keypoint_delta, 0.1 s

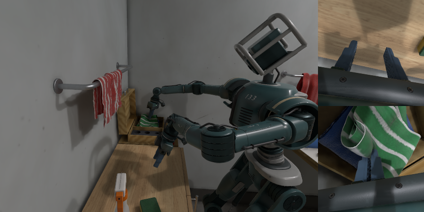R -51 509 1330, -24 97 -8, -44 -18 -88, 3. L 5 489 726, -38 92 -1, 4 0 -100, 51. Base. Camera 585, 1 30 95, 100 -3 0

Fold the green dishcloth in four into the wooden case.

R500500499499500498502502506 L500500500 B500500500
